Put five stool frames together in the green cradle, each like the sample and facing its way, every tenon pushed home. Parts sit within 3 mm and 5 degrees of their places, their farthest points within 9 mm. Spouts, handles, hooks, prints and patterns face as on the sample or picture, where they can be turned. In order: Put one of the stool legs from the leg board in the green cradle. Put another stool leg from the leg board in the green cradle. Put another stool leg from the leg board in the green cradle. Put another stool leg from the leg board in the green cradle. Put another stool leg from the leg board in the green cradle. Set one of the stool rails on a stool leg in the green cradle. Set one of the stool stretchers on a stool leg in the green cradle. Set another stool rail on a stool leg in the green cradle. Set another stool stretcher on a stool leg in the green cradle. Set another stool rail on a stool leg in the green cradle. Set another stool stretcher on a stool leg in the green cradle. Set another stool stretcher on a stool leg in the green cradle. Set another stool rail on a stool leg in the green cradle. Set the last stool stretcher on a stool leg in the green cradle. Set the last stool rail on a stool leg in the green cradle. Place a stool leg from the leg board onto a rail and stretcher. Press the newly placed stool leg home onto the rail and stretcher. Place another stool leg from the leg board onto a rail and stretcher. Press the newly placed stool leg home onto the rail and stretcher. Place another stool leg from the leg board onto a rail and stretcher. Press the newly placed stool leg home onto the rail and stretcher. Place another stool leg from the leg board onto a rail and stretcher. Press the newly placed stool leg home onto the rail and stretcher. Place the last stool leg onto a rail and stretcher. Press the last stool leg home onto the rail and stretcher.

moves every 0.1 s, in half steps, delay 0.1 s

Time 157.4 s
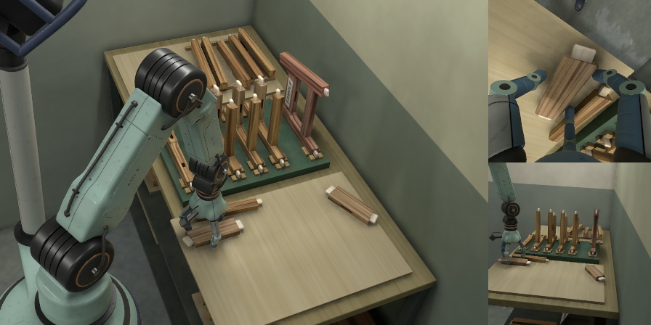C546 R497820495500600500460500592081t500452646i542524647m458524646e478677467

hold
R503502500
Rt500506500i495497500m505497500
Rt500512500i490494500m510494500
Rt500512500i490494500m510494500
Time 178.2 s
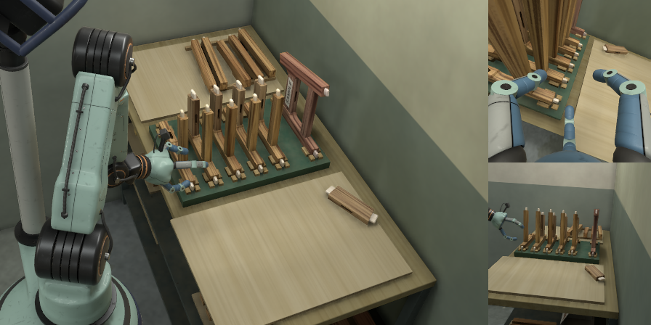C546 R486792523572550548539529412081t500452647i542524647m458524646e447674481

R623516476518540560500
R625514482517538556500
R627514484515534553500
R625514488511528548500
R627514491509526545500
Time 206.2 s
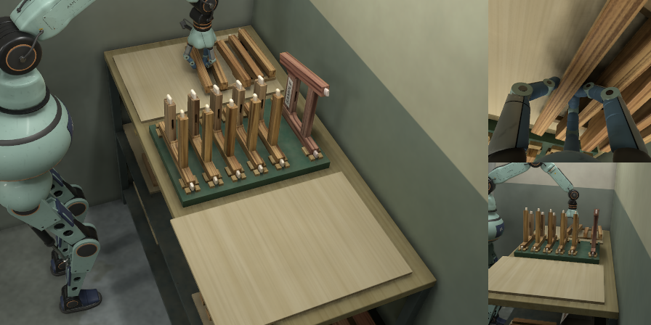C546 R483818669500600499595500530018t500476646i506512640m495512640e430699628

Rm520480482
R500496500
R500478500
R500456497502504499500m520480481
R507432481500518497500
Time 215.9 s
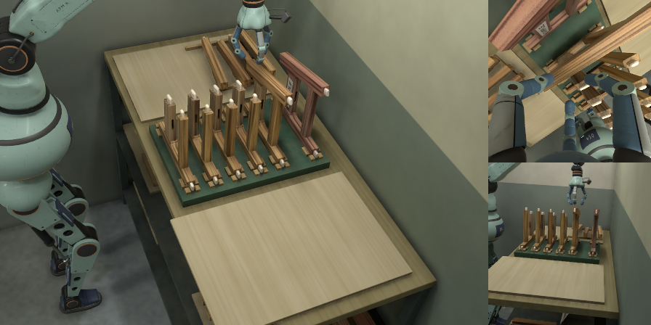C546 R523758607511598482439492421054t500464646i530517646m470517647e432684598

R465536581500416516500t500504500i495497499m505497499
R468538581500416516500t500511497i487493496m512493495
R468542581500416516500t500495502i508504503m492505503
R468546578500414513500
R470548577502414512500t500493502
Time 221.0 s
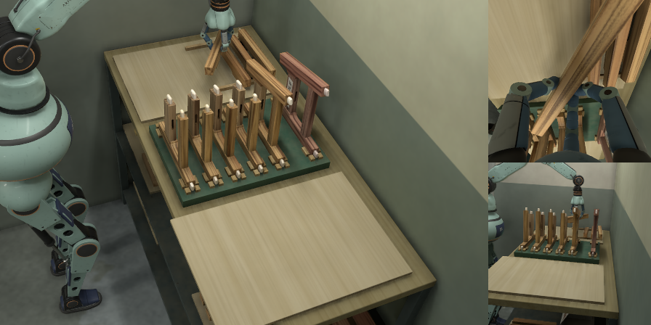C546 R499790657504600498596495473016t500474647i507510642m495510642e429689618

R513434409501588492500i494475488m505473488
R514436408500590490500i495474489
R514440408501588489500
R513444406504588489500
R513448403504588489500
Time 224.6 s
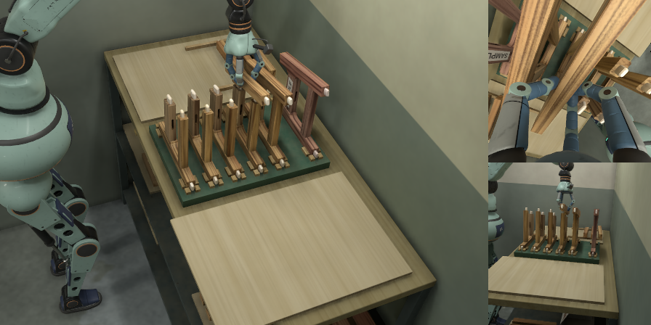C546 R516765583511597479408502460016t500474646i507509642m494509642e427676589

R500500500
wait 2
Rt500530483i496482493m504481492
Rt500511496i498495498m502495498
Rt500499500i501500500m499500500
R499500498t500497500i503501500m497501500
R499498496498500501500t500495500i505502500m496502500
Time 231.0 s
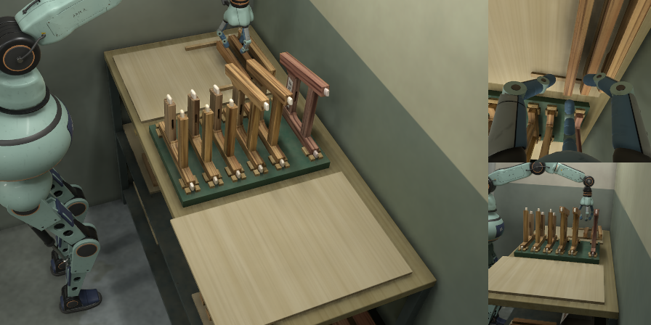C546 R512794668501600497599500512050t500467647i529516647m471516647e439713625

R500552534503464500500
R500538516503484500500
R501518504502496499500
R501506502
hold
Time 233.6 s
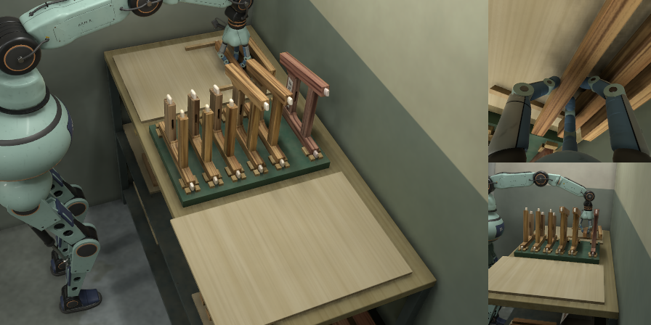C546 R511817675500600500592500540033t500475648i520513648m480513647e441729630

Rt500531480i469478473m531478473
Ri478480480m521480481
Rt500535479i486479487m517478484
Rt500533481i489478488m517477484
Rt500528485i495480493m511479489
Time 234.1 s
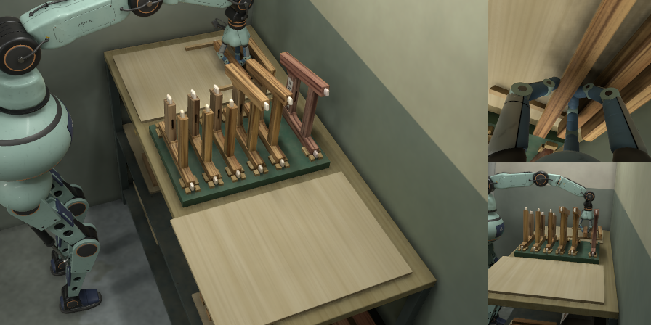C546 R511818675500600499592500540018t500476646i504511640m492512641e441729630

R500496500t500525488i500481496m506480492
R500476500i501481496m505480492
R499452496500504500500t500529486m505479492
R498428476500520500500t500531483i501481495
R497410453499538498500t500533481i499479493m506478490
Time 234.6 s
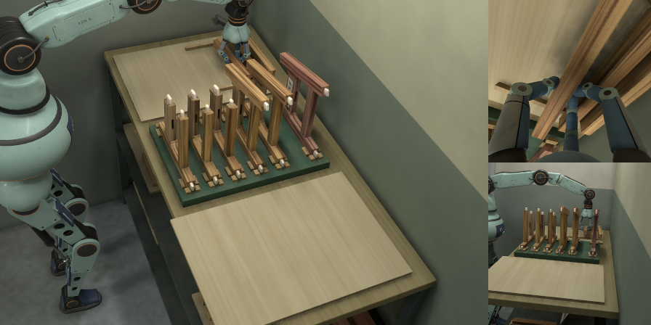C546 R511813675501600500592500539018t500474647i505510641m492511642e440726629

R495406431497562497500t500534480i496477491m509476487
R494412417496582495500t500535479i494475489m512474485
R492420408498590494500i495475489
R492424405498592491500t500536478i496475489m510474485
R488428404498592491500i497475490
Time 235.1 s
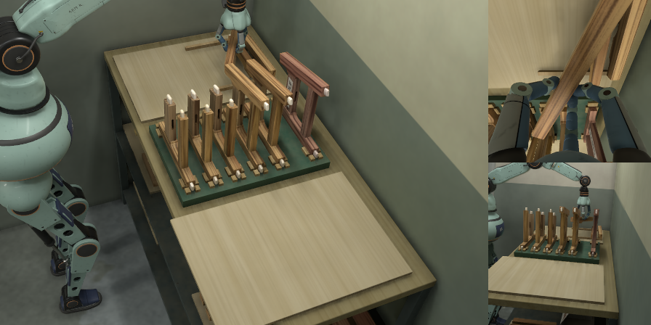C546 R510790656504600497598496480017t500474647i505510642m492510643e435699619

R487432402500592490500m509473486
R487436399501592489500i499475491m508473486
R485440401503592487500
R484444399504592486500
R483448398506590485500
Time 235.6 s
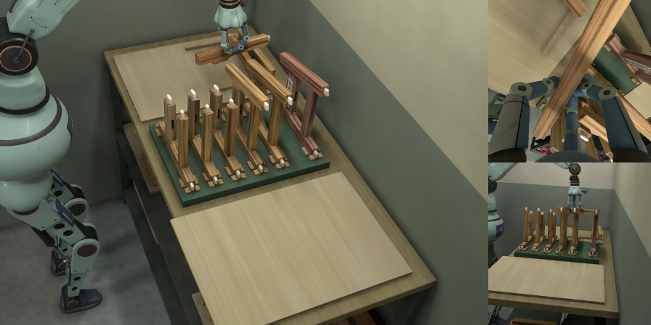C546 R507772629510599493547489413017t500474647i505509642m492510643e425678604

R479452396506590485500
R479456396506592485500
R479460396507590484500
R477466394506590482500t500537477i500475492m507473487
R474472394506590482500
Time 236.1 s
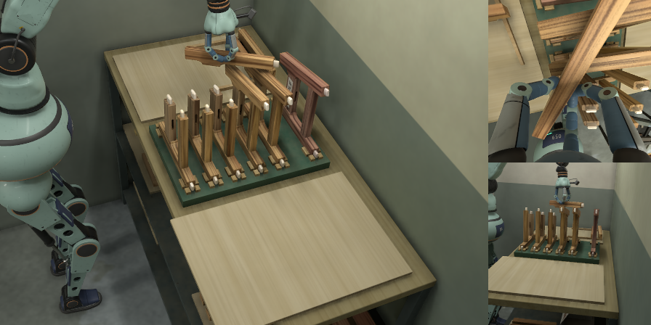C546 R502759601516598488465495407017t500474647i505509642m492510643e412666592

R474478397507588484500
R475488401506578485500
R479500411504562489500
R487512438502538496500
R496520467500518500500
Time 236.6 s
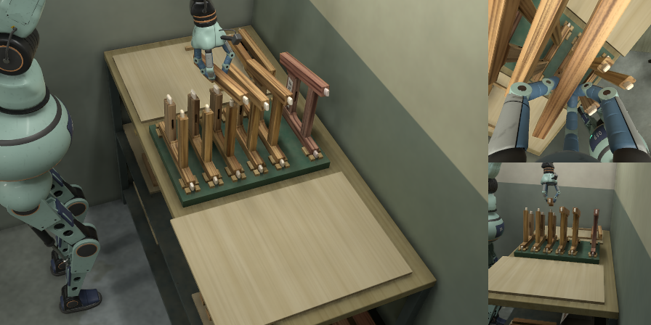C546 R496755573519596481411509456017t500474647i505509642m492510643e404660584

R500516487t500538476i501475492
hold
hold
hold
hold
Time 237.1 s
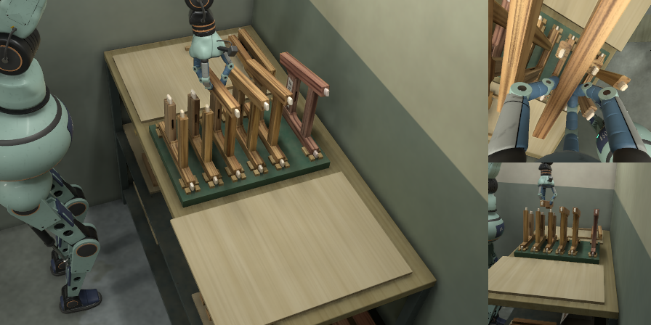C546 R495758568518596479407509463017t500474647i506509642m493510643e405661583

R508504522497502503500
R515510540495502504500
R520518543495502504500
R519520536500500503500
R511518517
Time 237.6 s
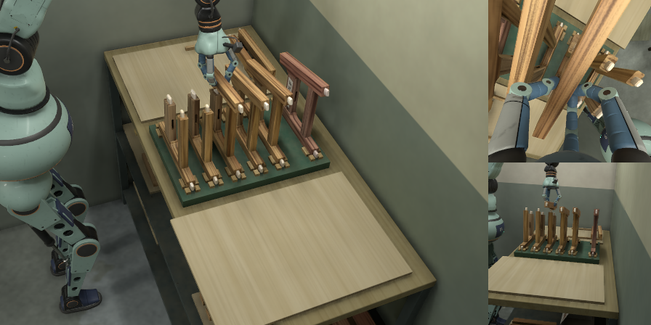C546 R499761576515596477407506464017t500474647i505509642m493510643e409663586

R504514502
R500512497
R500512497
R502510496
R502514496
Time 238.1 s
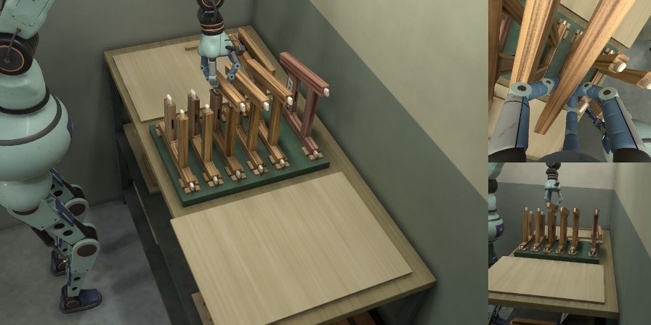C546 R500763577515596477407506464017t500474647i506509642m493510643e412665586

hold
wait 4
R500500500
R498490501500500500500
R496478495503500500500
R491472489504500502500
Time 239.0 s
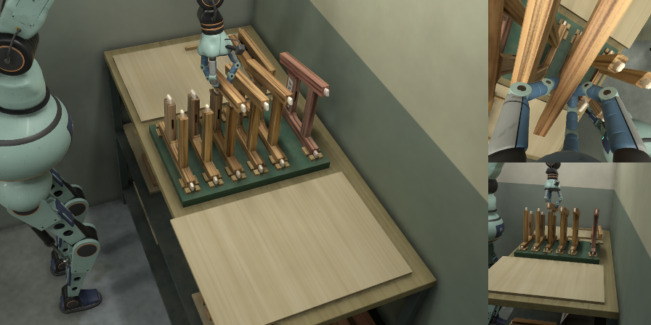C546 R500762577515596477407506464017t500474647i506509642m493510643e411664586

R488478479505502503500
R486484470504502505500
R488490466
R487492469501500502500
R492496481501500502500
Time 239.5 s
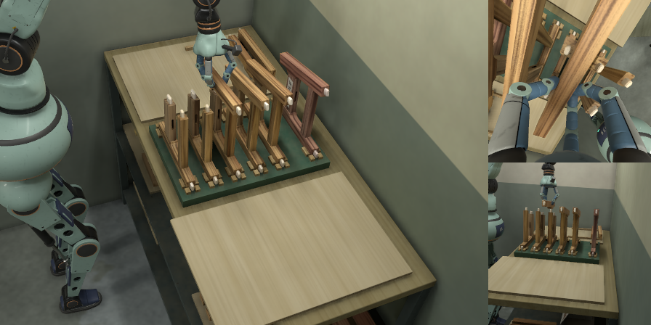C546 R496758570512597481407505465017t500474647i506509642m493510643e408662584

hold
hold
hold
hold
R508506519499500498500
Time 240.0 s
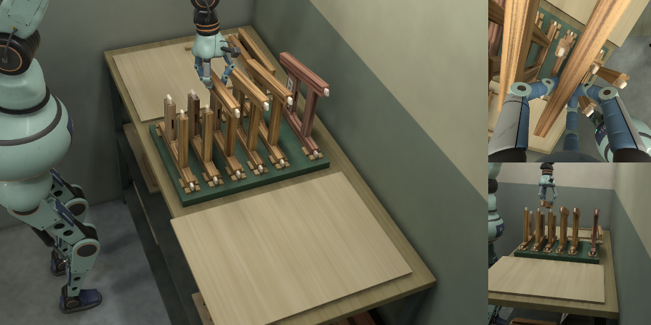C546 R496757569512597481407505465017t500474647i506509642m493510643e408662583

R516512538496502498500
R520520546496502498500
R518524537496500498500
R511520519
R504514505500500500500m505473487
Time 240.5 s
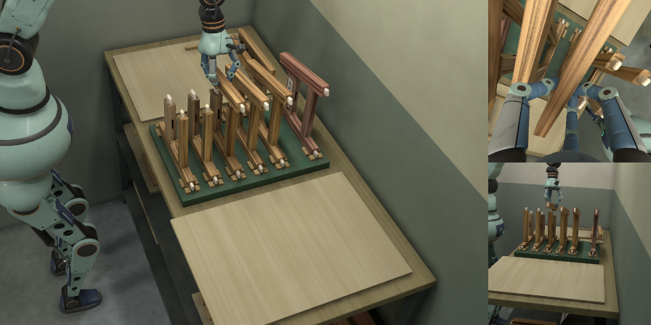C546 R500762577513597478406505465017t500474647i506509642m493510643e412664586

R500512497
R501512494
R502512496
R502514496
hold
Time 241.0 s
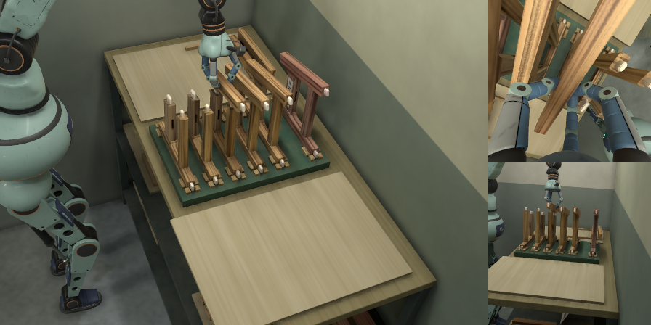C546 R500764577514597478406505465017t500474646i506509642m493510642e413665586

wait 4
R500502500501500502500
R498488501502500499500
R496478495503500500500
R490472488504500502500
R487478477504500502500
R486484467504500502500
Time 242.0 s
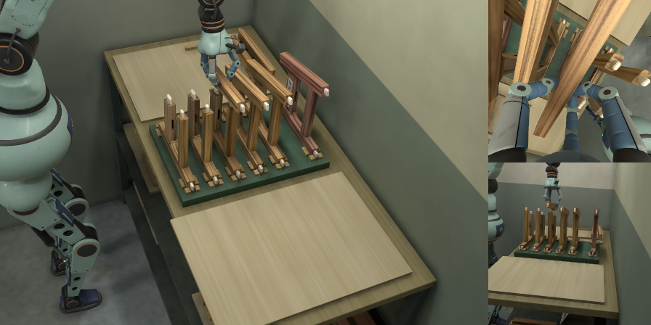C546 R499760576514597480406506465017t500474646i507509642m493510642e411664585

R486490465503500503500
R486494467503500503500
R492496481
hold
hold
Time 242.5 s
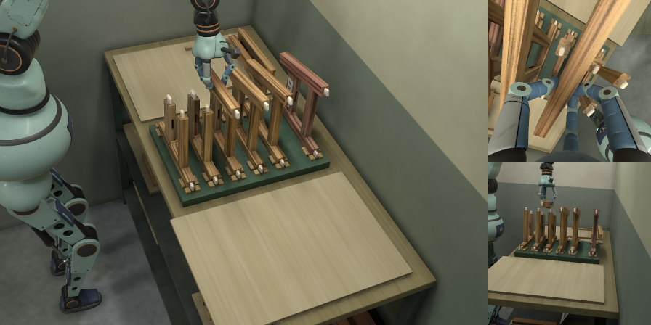C546 R496757568512598483406505465017t500474646i507509642m493510642e408662582

hold
hold
R508506519497500500500
R515512540493500498500
R519520544493500498500
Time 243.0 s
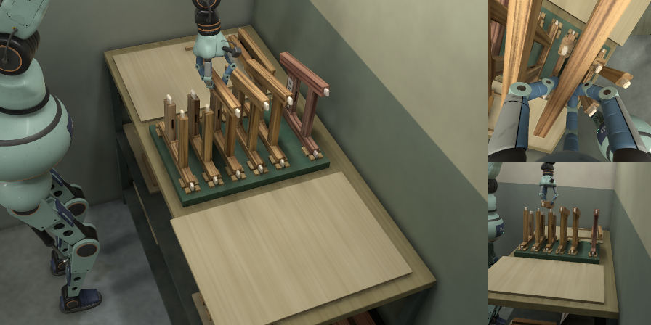C546 R497758571512597481406505465017t500474646i507509642m493510642e409662583

R517522536496500498500
R511520519
R504516505
R500512497
R502512496
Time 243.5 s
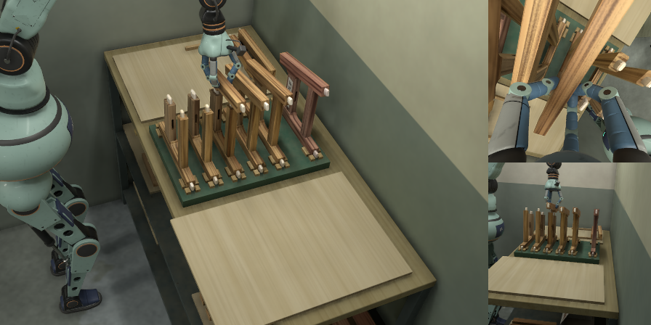C546 R500763577513597478406505465017t500474646i507509642m493510643e413665586

R502512496
R502514496
Rt500538476i499475492m504474489
hold
R500514497
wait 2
R500502500
R498488501500500500500
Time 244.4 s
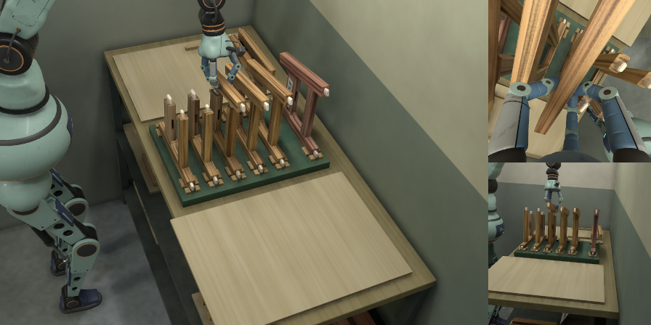C546 R500764577514597478406506465017t500474646i507509642m493510642e413665586

R496478495503500500500
R490472488504500502500i498475490
R487478477504500502500
R486484470504500505500
R486490465503500503500
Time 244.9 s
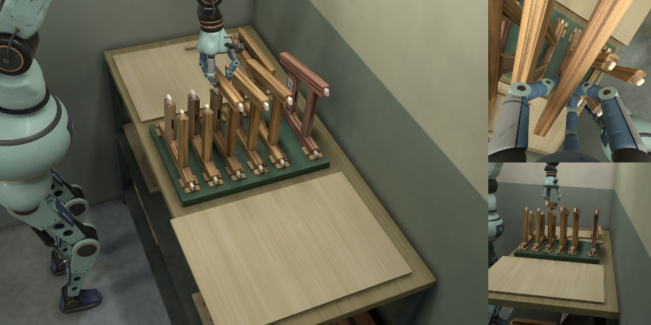C546 R498759575513597480406506465017t500474646i507509643m493510643e410663585

R489494468501500502500
R492496481
hold
hold
hold
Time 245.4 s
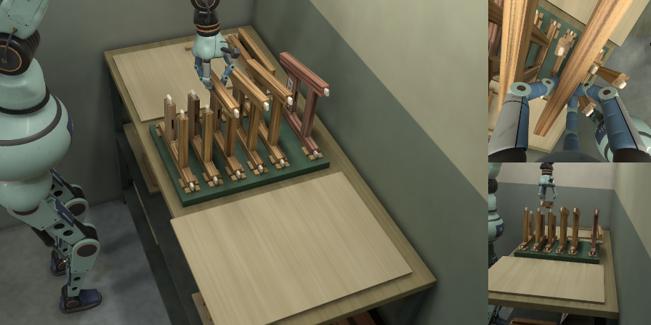C546 R496757568511598482406504465017t500474646i507509643m493510643e408662582

hold
R508504519
R518510537
R522518542
R519522536501500502500
R511520519
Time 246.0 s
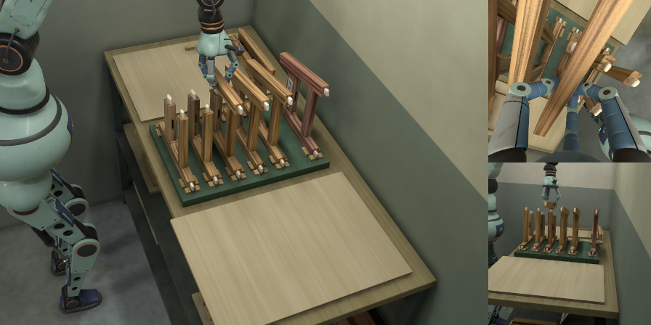C546 R499759574511598481406504465017t500474646i507509643m493510643e411664584

R504514502
R501510494503500500500
R500510497504500502500
R502508499
R500506500
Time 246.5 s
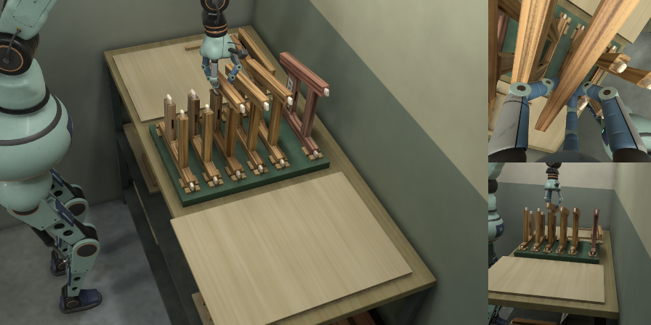C546 R500763576510598483406504465017t500474646i506509642m493510643e414666585

R500512500496502498500
R500516500492500496500
hold
R499516498498500501500
hold
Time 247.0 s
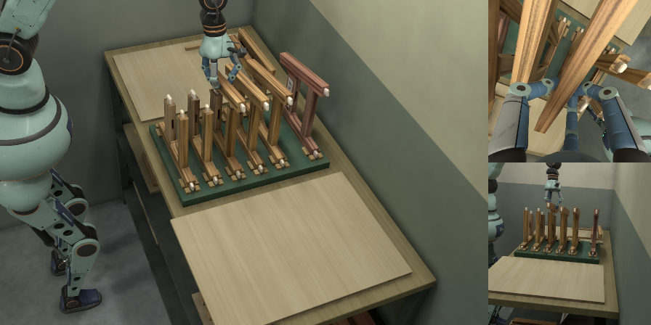C546 R500764577513597480406505465017t500474646i507509642m493510642e414666586

Rt500534482i478482479m522482479
hold
hold
hold
R500500500500500500500
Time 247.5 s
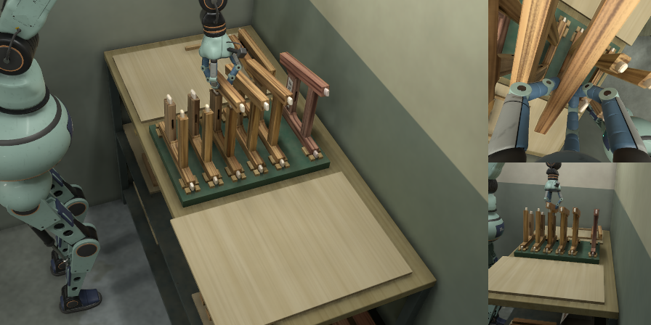C546 R500764577513597480406505465017t500475646i505511641m494511641e414666586

R498488501
R495476497501500502500
R490472488504500502500
R487478477504500502500
R487486469503500503500
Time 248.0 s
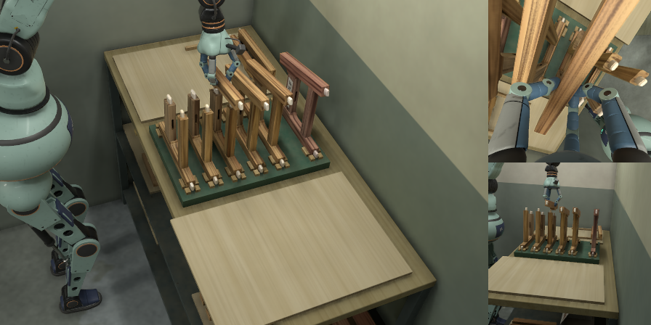C546 R499759575512598481406505465017t500475646i505511641m494511641e411664585

R488490466503498503500
R487492469
R492496481501500502500
hold
hold
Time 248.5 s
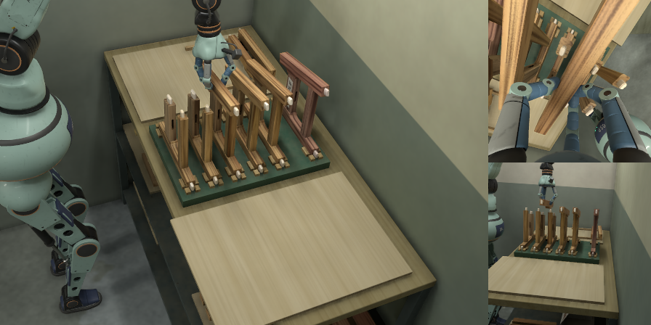C546 R496758568510598484406504465017t500475646i505511641m494511641e409663582

hold
hold
R508504519502500499500
R517510536506500498500
R520518540
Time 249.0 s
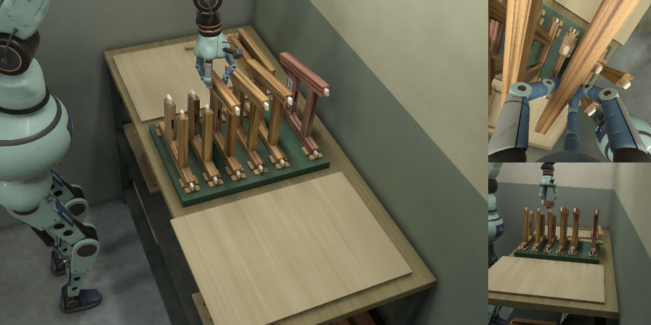C546 R497758571510598484407504465017t500475646i505511641m494511641e409663583

R518520534504500499500
R511518519
R505512503503500500500
R502510496503500500500
R502510496504500502500
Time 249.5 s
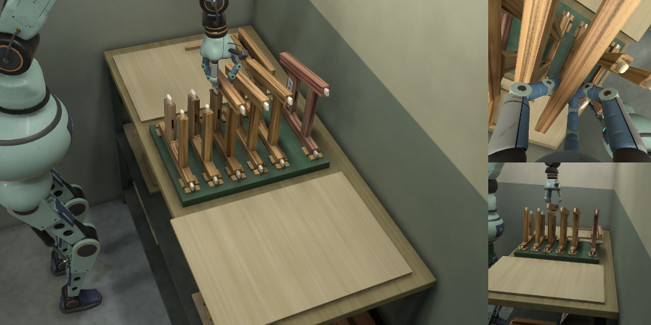C546 R500763576511599488407506465017t500475646i505511641m494511642e414665584

R500510500
R498508501
R497512503496500498500
R497516503492500496500
R498516501493500498500
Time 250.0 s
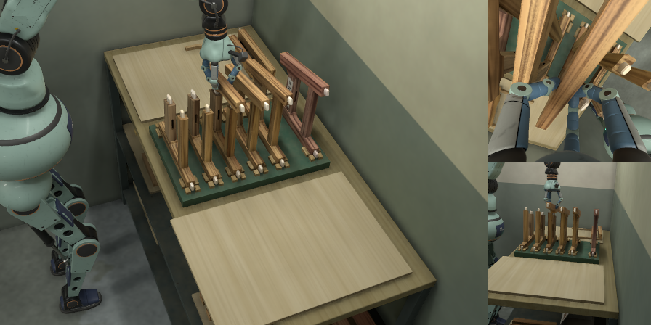C546 R500764577512598487407506465017t500475646i504511641m494511641e414666584

hold
hold
hold
Ri481481481
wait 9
R498502501500500500500
R498490501
R496478495501500502500
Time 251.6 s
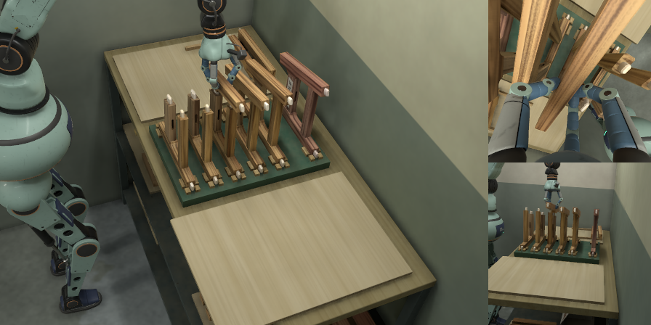C546 R500764577513598485407507465017t500475646i504511641m494511641e413665585

R491472486504500502500
R488478476504498502500
R486486467503498503500
R488492463503498503500
R488494466
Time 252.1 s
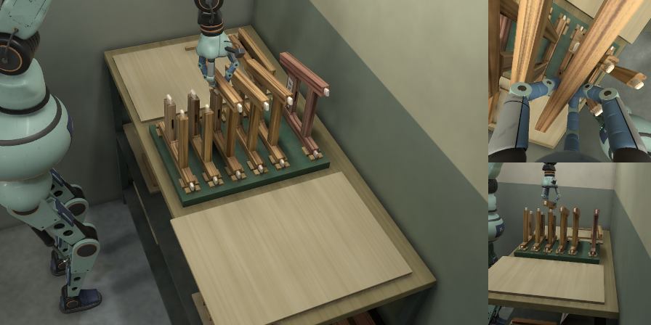C546 R498759572512599487407506464017t500475646i504511641m494511641e410663583

R492496481
R498498494
hold
hold
hold
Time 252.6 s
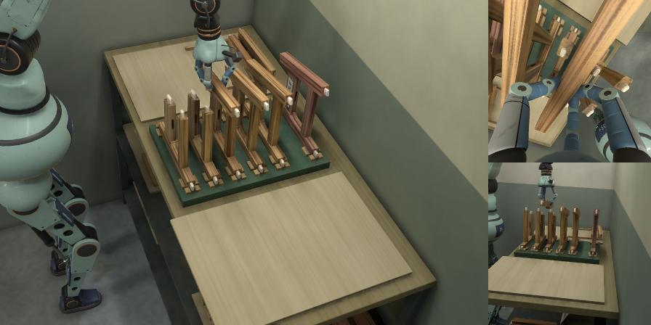C546 R496758568511599488407506463017t500475646i504511641m494511641e409663581

hold
R506504523
R513510544499500498500
R516516551499500496500
R513518544
